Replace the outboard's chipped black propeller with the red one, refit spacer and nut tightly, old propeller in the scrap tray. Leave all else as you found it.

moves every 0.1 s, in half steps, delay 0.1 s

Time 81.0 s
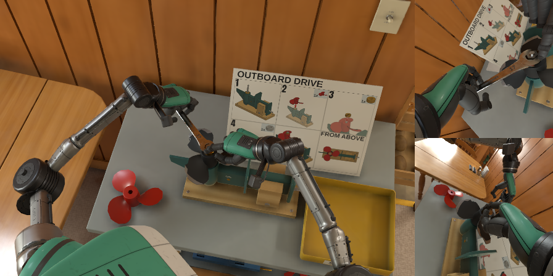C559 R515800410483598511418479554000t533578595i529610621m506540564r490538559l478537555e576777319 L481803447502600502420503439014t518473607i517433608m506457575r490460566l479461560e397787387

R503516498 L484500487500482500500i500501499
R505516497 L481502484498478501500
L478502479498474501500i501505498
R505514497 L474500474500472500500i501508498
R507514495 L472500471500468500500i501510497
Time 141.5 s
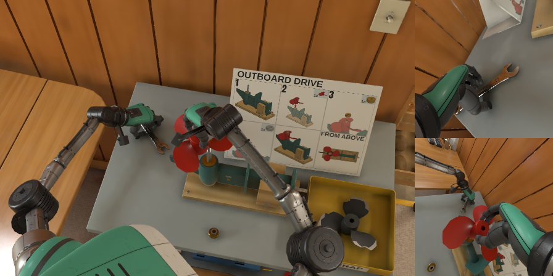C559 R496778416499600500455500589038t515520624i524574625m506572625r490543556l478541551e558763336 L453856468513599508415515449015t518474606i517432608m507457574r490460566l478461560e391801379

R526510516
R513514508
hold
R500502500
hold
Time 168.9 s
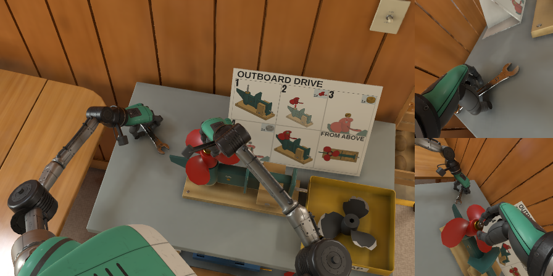C559 R505797418500600500467500595021t515531624i525569626m506565626r490540567l478539559e564773332 L452856468513599508415515449015t518474606i517432608m507457574r490460566l478461560e391801379

R502500528i499493499m500499500
R474498523i500498500m500501501
R458500510
R451500496i500501500
R452498480
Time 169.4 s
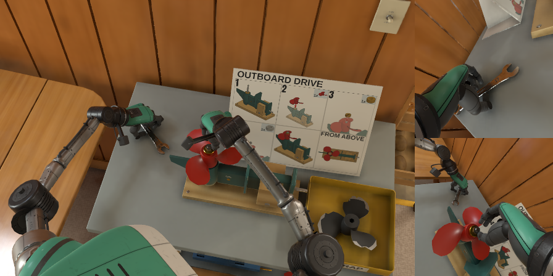C559 R503797423500600500468500595020t510528624i524562625m506563625r490540567l478539559e559773335 L453856468513599508415515449015t518474606i517432608m507457574r490460566l478461560e391801379

R455498471t508504500
R469498466t511508500e511498495
R497500468
R524500478t500501500
R541500496
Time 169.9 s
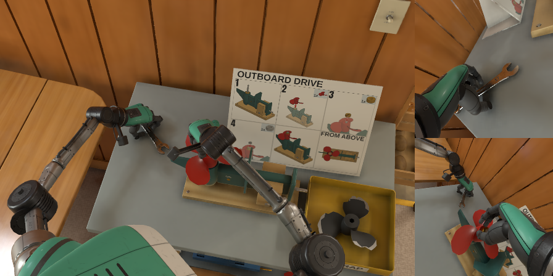C559 R496797416500600501468500595017t517531625i524563625m506563625r490540567l478539559e560773334 L452856468513599508415515449015t518474606i517432608m507457574r490460566l478461560e391801379

R549500510
R556500517m499496499
R549502522m499492498
R530502528m499494498
R502500528i498493499m500499500
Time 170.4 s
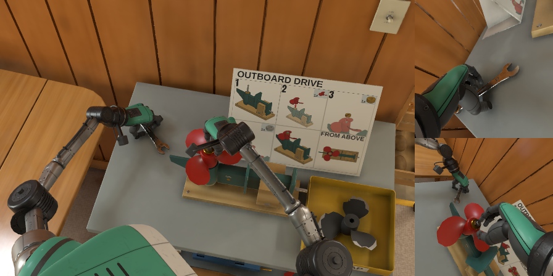C559 R507797420500600500468500595019t516531625i524566626m506563625r490540567l478539559e564773331 L453856468513599508415515449015t518474606i517432608m507457574r490460566l478461560e391801379

R474498523i500498500
R458500510
R451500496m500501500
R452500480
R455500468t508504500
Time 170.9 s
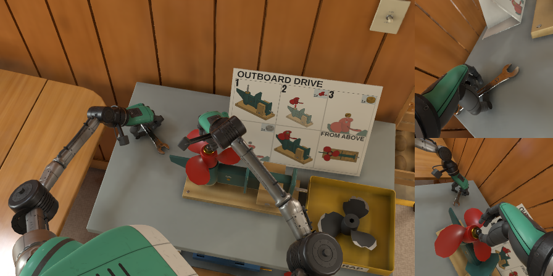C559 R501797423501600500468500595023t506525624i524563625m506563625r490540567l478539559e559772335 L453856468513599508415515449015t518474606i517432608m507457574r490460566l478461560e391801379

R469498466t511508499e510498493
R498498470
R524498478t501501500
R541502496t499499500
R549500510
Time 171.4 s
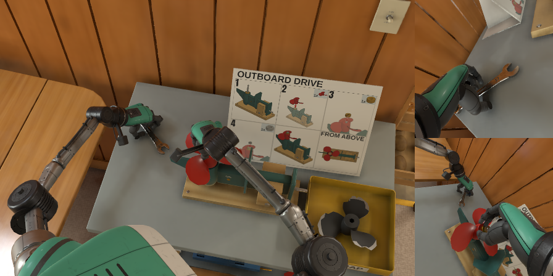C559 R498797416500600501468499595018t516531624i524563625m507565626r490540567l478539559e562773333 L453856468513599508415515449015t518474606i517432608m507457574r490460566l478461560e391801379

R556502517m499496499
R548502513m499492497
R532502507i498495499m500494498
Ri498492498m500499499
Ri498492498m500501500
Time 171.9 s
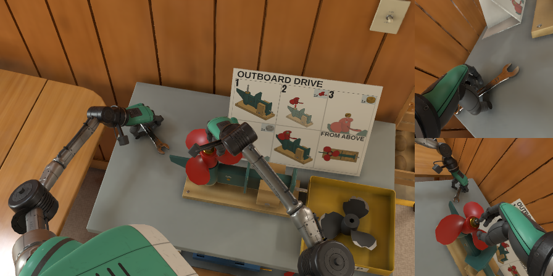C559 R508797419500600500468500595019t515530624i524568626m506562624r490540567l478539559e565773331 L453856468513599508415515449015t518474606i517432608m507457574r490460566l478461560e391801379

Ri499493498m500502501
Ri499493498m500501501
R496498505
R495498518
R486498525i500496499
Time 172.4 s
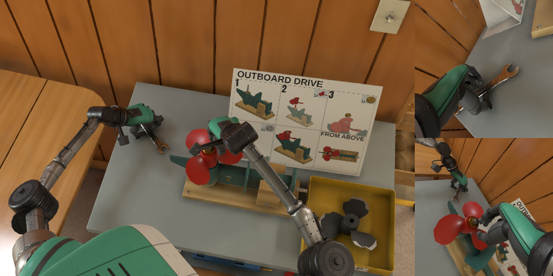C559 R508797420500600500468500595017t515530624i523561624m506564625r490540567l478539559e564773331 L453856468513599508415515449015t518474606i517432608m507457574r490460566l478461560e391801379

R472500522i501501501
R460500509i501504501
R452498494
R451498478
R457498469t507507500e500496500
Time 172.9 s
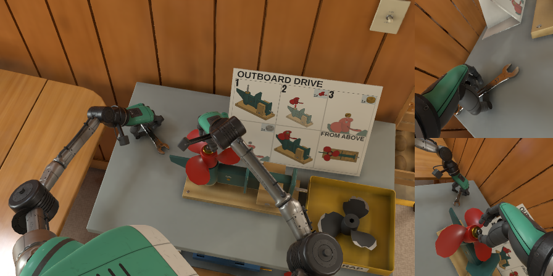C559 R501797422500600500468500595025t508523625i524563625m506564625r490540567l478539559e559773335 L453856468513599508415515449015t518474606i517432608m507457574r490460566l478461560e391801379

R474498467t508510500
R503498469t502504500
R527502479t500501500
R542500497t499499500
R547500511
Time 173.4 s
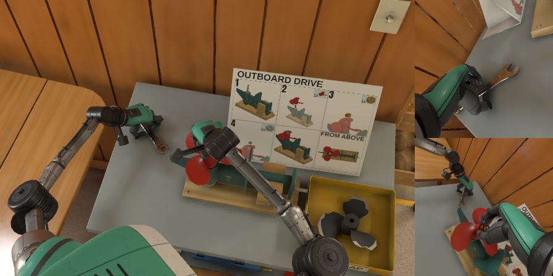C559 R498797416500600501468499595018t516532625i524563625m507566626r490540567l478539559e562773333 L453856468513599508415515449015t518474606i517432608m507457574r490460566l478461560e391801379

R557502519m499495499
R548504523m499491498
R530502528m499495498
R500500527i499493499m500499499
R471498521i500498500m500501500
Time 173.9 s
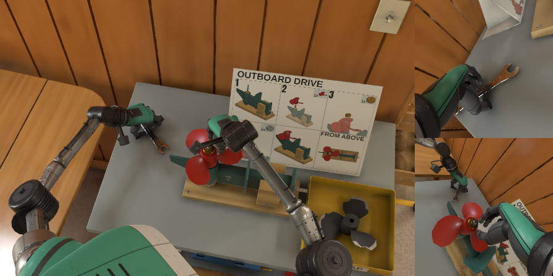C559 R508797421500600500468500595017t515531625i524564625m506562625r490540567l478539559e563773332 L453856468513599508415515449015t518474606i517432608m507457574r490460566l478461560e391801379

R457500508
R449500494i500501501
R452498480i500501500
R457498469t509505499
R471498466t511509499e511496495
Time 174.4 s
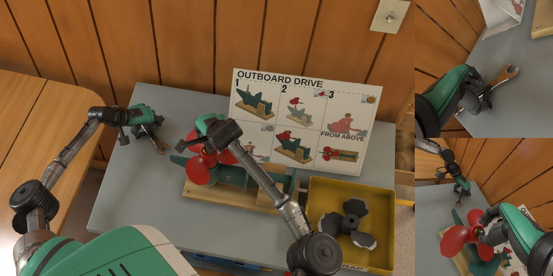C559 R497797420500600500468500595021t513527625i524563625m506563625r490540567l478539559e558773335 L453856468513599508415515449015t518474606i517432608m507457574r490460566l478461560e392801379

R500500468t504505499
R528498480t500501500
R542498497t498499500
R550500512m500499500
R560502519
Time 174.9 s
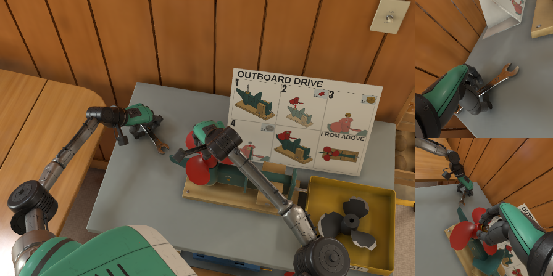C559 R499797416500600501467499594020t516531624i524563625m508568627r490540567l478539559e562773333 L452855468513599508416515449015t518474606i517432608m507457574r490460566l478461560e391801379

R550504523m498492498
R533506530m499494498
R501502529i498493499m500499499
R472498520i499498500m500501500
R456498507
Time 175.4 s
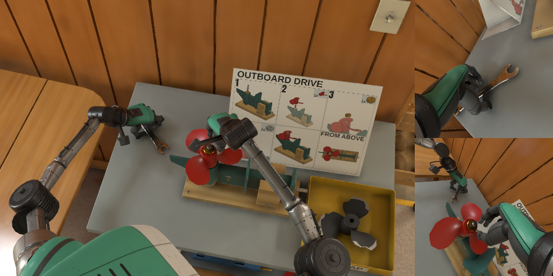C559 R507797423500600500468500595017t515530624i524563625m506562625r490540567l478539559e562773333 L454856468513599508415515449015t518474606i517432608m507457574r490460566l478461560e391801379

R449500494i500501500
R452498480
R455498468
R466500463t514505501
R497500468t508506500e523500484
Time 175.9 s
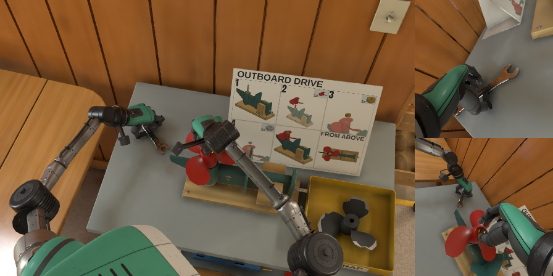C559 R497797419500600500468500595021t513528624i523563625m506563625r490540567l478539559e559773335 L453856468513599508415515449015t518474606i517432608m507457574r490460566l478461560e391801379

R525500480t502502500
R543500499t499500500
R550502512
R561502521t499499500
R553504524m498493498
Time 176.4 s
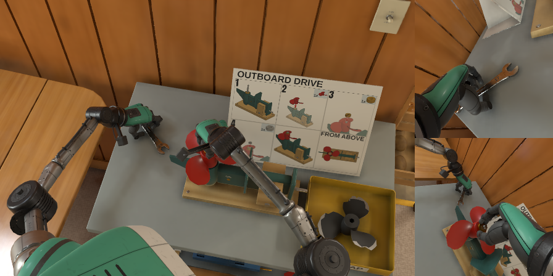C559 R502797417500600501467499594021t515531624i524564625m507570627r490540567l478539559e563773332 L452856468513599508416515449015t518474606i517432608m507457574r490460566l478461560e391801379

R534504527i499496499m499494498
R509500523i499493499m500499500
R498498514i500498500
R496498505
Ri500501500
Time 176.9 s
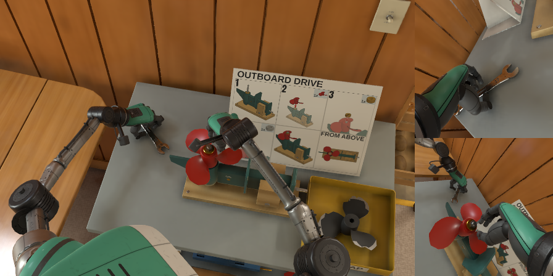C559 R508797422500600500468500595017t515530624i524562625m506563625r490540567l478539559e562773333 L453856468513599508415515449015t518474606i517432608m507457574r490460566l478461560e392801379

hold
hold
R483500504
R466500507
R451498500
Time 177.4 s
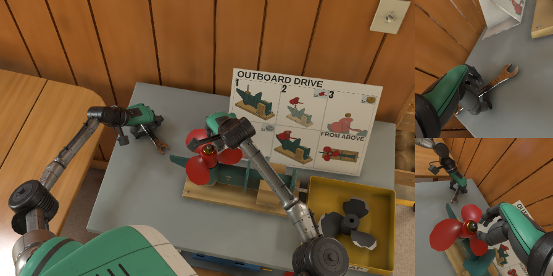C559 R505797423500600500468500595018t515530624i524563625m506563625r490540567l478539559e561773333 L453856468513599508415515449015t518474606i517432608m507457574r490460566l478461560e391801379

R450498488
R452498473
R460498467t509505500
R485498479t514509500e511498492
R522500499t505504500
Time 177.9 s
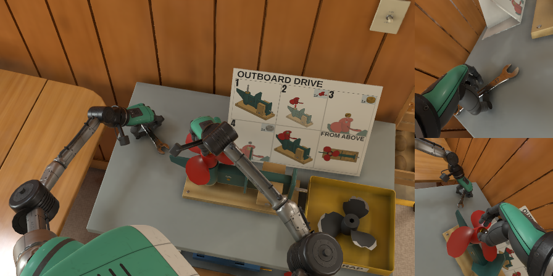C559 R496797419500600500468500595019t513530624i524563625m506563625r490540567l478539559e559773335 L453856468513599508415515449015t518474606i517432608m507457574r490460566l478461560e392801379

R544500511t502500500
R546500514t499498500
R542498515
R532498514t498500500
R519500509t499500500
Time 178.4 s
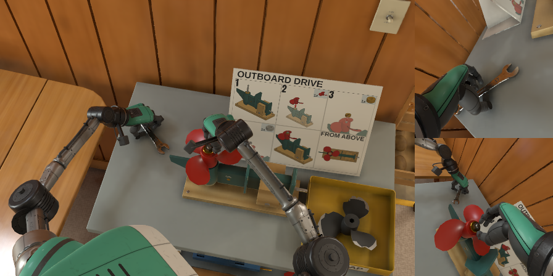C559 R506797422500600500468500595018t516530624i524563625m506563625r490540567l478539559e562773333 L453856468513599508415515449015t518474606i517432608m507457574r490460566l478461560e391801379

R508500504
hold
hold
hold
R500480500
R502464499500498500500
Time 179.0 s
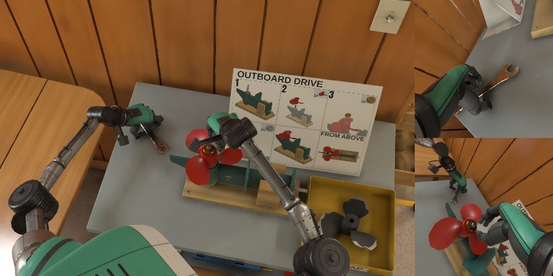C559 R508797423500600500468500595018t515530624i524563625m506563625r490540567l478539559e562773333 L453856468513599508415515449015t518474606i517432608m507457574r490460566l478461560e391801379

R509458496502488503500
R520468493505476504500
R530480491506466505500
R535492490507462507500
R535498490507460507500
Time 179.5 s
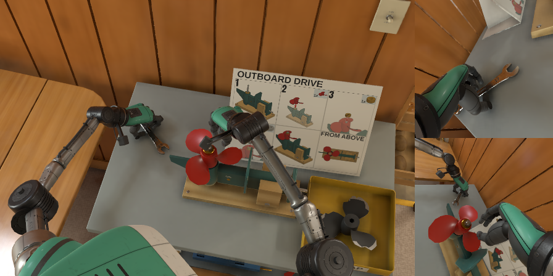C559 R511789422498600503454496589018t515530624i524563625m506563625r490540567l478539559e564771331 L453856468513599508415515449015t518474606i517432608m507457574r490460566l478461560e391801379

R536496492507462507500
R536496492507462507500
R535496490507462507500
R532498490507462507500
R529496492507466507500
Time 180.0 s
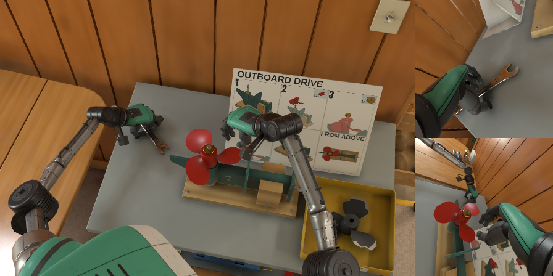C559 R520788420490599508428487568018t515530624i524563625m506563625r490540567l478539559e568776328 L453856468513599508415515449015t518474606i517432608m507457574r490460566l478461560e391801379

R519498496505478504500
R509498499
R502500499500498500500
hold
hold
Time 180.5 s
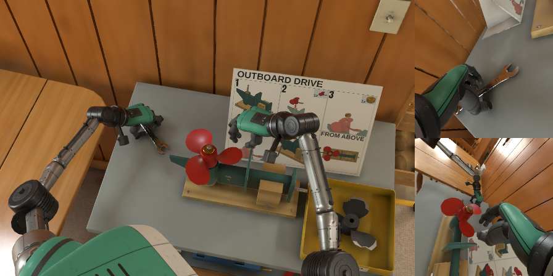C559 R524788419485598510418482554018t515530624i524563625m506563625r490540567l478539559e567777328 L453856468513599508415515449015t518474606i517432608m507457574r490460566l478461560e391801379

hold
Rt504502500i501505501m500501500
Rt527513497i502526501m501512504r500499504l500500501
Rt546531485i503555491m501544504r499509534l500499513
Rt545548469i502561480m499571490r494551553l493521540
Rt521555458i501551472m498567479r493595531l482564537
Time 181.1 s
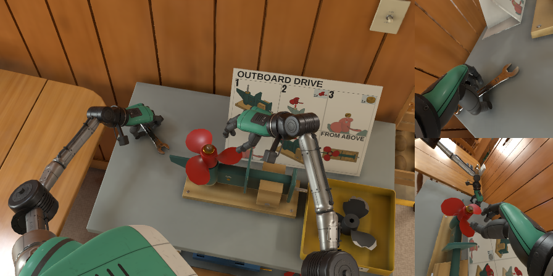C559 R524788419485598510418482554034t553549617i526604623m507592631r489541589l479538568e567777328 L453856468513599508415515449015t518474606i517432608m507457574r490460566l478461560e391801379

Rt495546463i500528479r494589500l482578513
Rt491525478i500512489m499516488l487560487
Rt494507494i500501499m499503497l497521488
Rt499496506i501492508m499475514r501493505l499505496
Rt493488515i502483515m500421512r503446517l502484510
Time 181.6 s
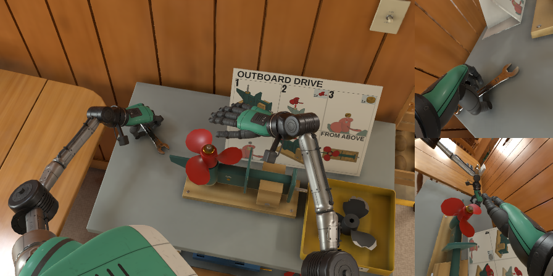C559 R524788419485598510418482554028t560601576i527641599m505646610r483638604l460617590e567777328 L453856468513599508415515449015t518474606i517432608m507457574r490460566l478461560e391801379

Rt483483517i502478516m501398472r506406490l511440510
Rt475482512i501478514m501427444r506415450l517421478
Rt480491504i500485508m501473445r503455443l514442454
Rt490496501l509479459
Rt498498500i500496502l503500481
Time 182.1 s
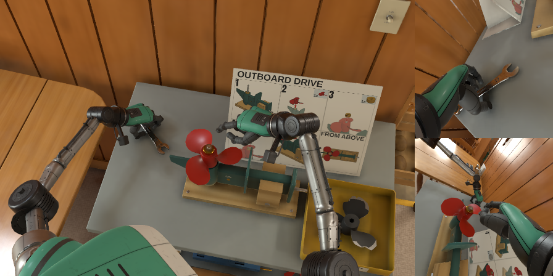C559 R524788419485598510418482554000t534581594i529612620m506541568r490536567l477536565e567777328 L453856468513599508415515449015t518474606i517432608m507457574r490460566l478461560e391801379

Rt500497500r500501495l501501494
Rr500502496 L500502500498492501500
Rt500498500r500500498 L498506501500480503500
Rt499499500r500501499 L498508501500478503500
L500506500
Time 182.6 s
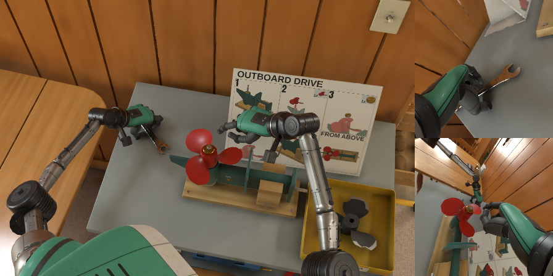C559 R524788419485598510418482554000t533578594i529610622m506541564r490537560l478537555e567777328 L453856469511599508420514442014t518474606i517432608m507457574r490460566l478461560e390801378

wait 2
Lt500498501i500503500
Lt501496501i501505500
Li501505500
Lt501496500i501505500
Lt500498500i500505500
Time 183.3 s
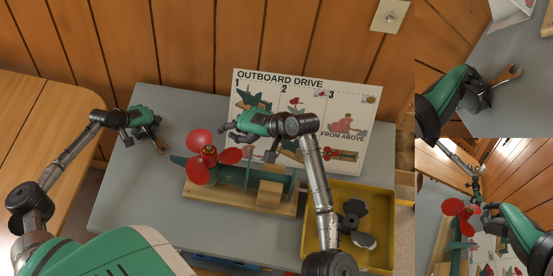C559 R524788418485598510418482554000t532578594i529610622m506541564r490538559l478537555e567777328 L453857469510599509422514439009t517471606i518437608m507457574r490460566l478461560e390801378

Lt500498500i500505500
L500504500t500502500i500501499
Lt500499499i500502498m500500499r500500499l500499499
Li501503498m500500497r500500497l501499498
L499504498t501497500l501500497
L500506500i501504499m500500497r500500497l501500497
Lt500498500m500500497r500500497
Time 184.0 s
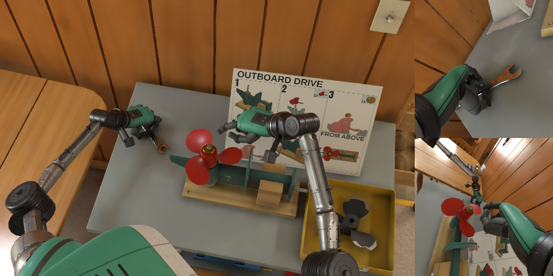C559 R524788419485598510418482554000t532578594i529610622m506541564r490538559l478537555e567777328 L453857469511599509422514439005t518468605i519440607m507457571r490460563l479461557e390801378

Lr500499498l500499498
Lm500500498
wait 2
L500502500
L500498500
L499494498503500493500
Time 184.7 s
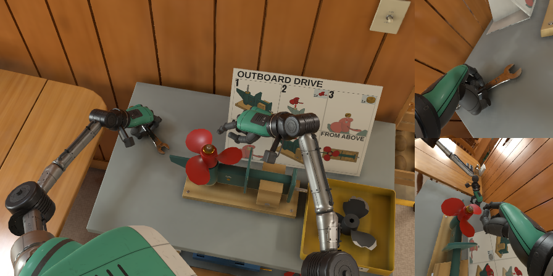C559 R524788418485598510418482554000t532578594i529610622m506541564r490538559l478537555e567777328 L453857469511599509422514439005t518468606i519440608m507457568r490459561l479460555e390801378

L499490498506500488500i500505498m500499499r499499499
L499488498506500491500
L500488500t500495498i501508497m500500498r500499498l500500499
hold
L500496500t500493497i502509496m500500498r500499498l500499498
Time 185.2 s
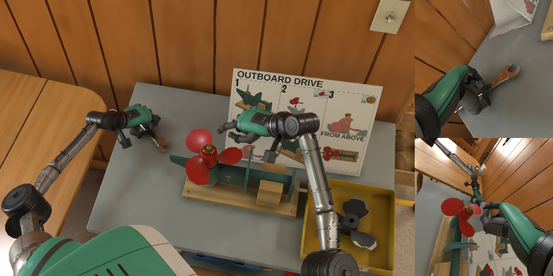C559 R524788419485598510418482554000t532578594i529610622m506541564r490538559l478537555e567777328 L453855469516598512423520440005t518468607i518441609m507456567r490458560l478460554e387801376

hold
Li502509494m500499498r500499498l500499498
L499496498
L499480498502500499500
L499462498
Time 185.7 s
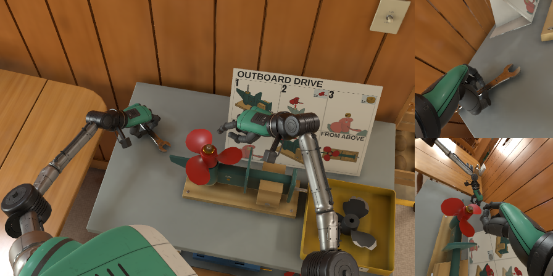C559 R524788419485598510418482554000t532578594i529610622m506541564r490538559l478537555e567777328 L453854469516598512423520440005t518468607i519441609m507455564r490457557l478459552e387801376

L499446498502502499500
L500436500
L500420500
L502406499500498500500
L500402497500490500500
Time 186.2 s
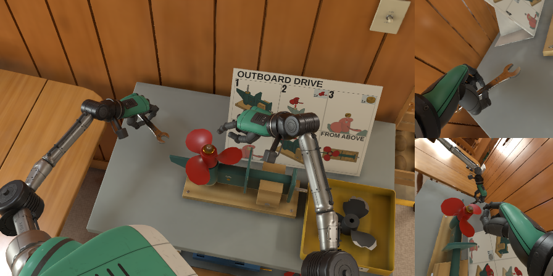C559 R524788419485598510418482554000t532578594i529610622m506541564r490538559l478537555e567777328 L453836469517598513423521440005t518468607i519441609m507455564r490457557l478459552e383795377

L503404493500480500500
L503412483500470500500
L507420471500464500500
L511430456500460500500
L514440444500460500500
